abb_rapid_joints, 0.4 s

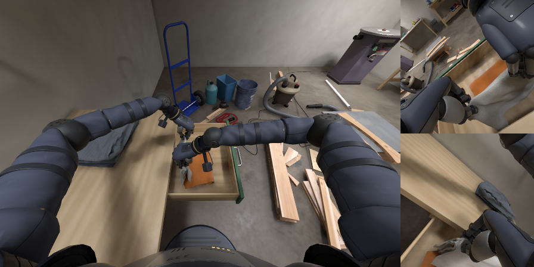R joints 79 24 -104 105 81 -31 -7, 409 81 853, 0 12 -99, 3 99 12, 4, tips 9 31 125, 21 48 125, 1 52 128, -12 49 122, -27 49 109. L joints 76 28 -89 73 103 -62 -53, 572 77 853, 0 13 -99, 2 99 13, 1, tips 24 -35 125, 20 -54 127, 2 -48 125, -13 -47 122, -27 -49 110. Torso joints 680. Base. Head 0 49. Camera 129 0 1389, 66 0 -75, 0 -100 0
T_ROB_R: MoveAbsJ [79.4,24.1,-104.2,105.4,80.8,-31.1,-7.5], vmax, fine, tool0;
T_ROB_R: g_MoveTo 4.1;
T_ROB_R: Set_thumb [9.4,30.7,124.6];
T_ROB_R: Set_index [21.5,47.9,124.9];
T_ROB_R: Set_middle [1.4,51.8,127.7];
T_ROB_R: Set_ring [-12.1,49.2,122.1];
T_ROB_R: Set_little [-27.2,48.7,109.5];
T_ROB_L: MoveAbsJ [76.3,27.8,-88.9,73.1,103.5,-62.1,-53.0], vmax, fine, tool0;
T_ROB_L: g_MoveTo 0.9;
T_ROB_L: Set_thumb [23.5,-35.3,125.4];
T_ROB_L: Set_index [20.5,-54.5,126.8];
T_ROB_L: Set_middle [2.1,-47.8,125.0];
T_ROB_L: Set_ring [-13.0,-47.5,122.0];
T_ROB_L: Set_little [-27.4,-49.2,109.7];
Set_torso [680.3];
Set_base [0.0,0.0,0.0];
Set_head [-0.1,48.8];

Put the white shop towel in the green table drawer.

T_ROB_R: MoveAbsJ [75.7,30.0,-105.1,106.4,83.8,-26.6,-16.7], vmax, fine, tool0;
T_ROB_R: g_MoveTo 0.0;
T_ROB_R: Set_thumb [19.0,68.1,109.1];
T_ROB_R: Set_index [18.4,29.2,115.9];
T_ROB_R: Set_middle [5.1,37.4,120.1];
T_ROB_R: Set_ring [-11.4,44.7,119.9];
T_ROB_R: Set_little [-27.1,48.7,109.4];
T_ROB_L: MoveAbsJ [76.5,22.2,-92.8,70.0,101.1,-59.4,-49.8], vmax, fine, tool0;
T_ROB_L: g_MoveTo 0.0;
T_ROB_L: Set_thumb [19.6,-70.7,108.2];
T_ROB_L: Set_index [19.1,-30.4,115.8];
T_ROB_L: Set_middle [4.6,-39.7,120.5];
T_ROB_L: Set_ring [-12.9,-47.3,121.9];
T_ROB_L: Set_little [-27.3,-49.7,109.7];
